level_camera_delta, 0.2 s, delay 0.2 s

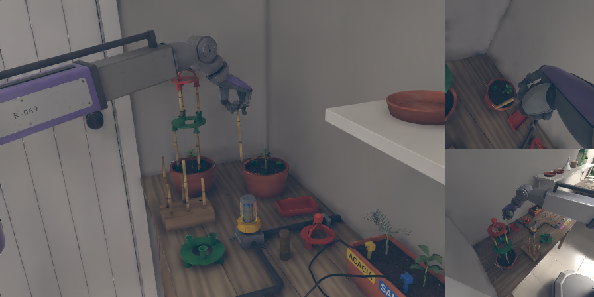R 14 360 1151, 0 100 0, 79 0 61, 0, tips 25 65 94, 21 91 122, 5 34 100, -8 26 81, -17 28 71. Base. Camera 639, -2 37 93, 100 5 0

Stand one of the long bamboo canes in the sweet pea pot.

R584463548500500499500t498501499i500500500m500500501r500500499l501501501 B500500500
